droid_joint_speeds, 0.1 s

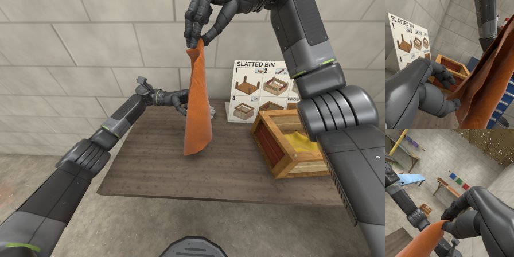R joints 105 9 -38 52 129 -96 -47, 489 17 406, -25 55 -79, -34 72 61, 0, tips 16 36 126, 23 49 125, 9 51 127, -10 43 56, -22 41 51. L joints 76 21 -50 57 140 -81 -15, 539 19 182, -71 -63 -31, -53 77 -34, 28, tips 15 -25 125, 24 -68 125, 6 -68 125, -10 -40 66, -21 -39 60. Torso joints 184. Base. Head 3 35. Camera 164 5 468, 71 4 -71, 5 -100 -1

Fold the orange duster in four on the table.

[0.00, 0.00, 0.00, 0.00, 0.00, 0.00, 0.00, 1.00, 0.000, 0.000, 0.000, 0.000, 0.000, 0.000, 0.000, 0.000, 0.000, 0.000, 0.000, 0.000, 0.000, 0.000, 0.000, -0.07, 0.02, 0.00, 0.18, -0.03, 0.11, 0.04, 0.71, 0.000, 0.000, 0.000, 0.000, 0.000, 0.000, 0.000, 0.000, 0.000, 0.000, 0.000, 0.000, 0.000, 0.000, 0.000, 0.000, 0.000, 0.000, 0.00, 0.00, 0.00]
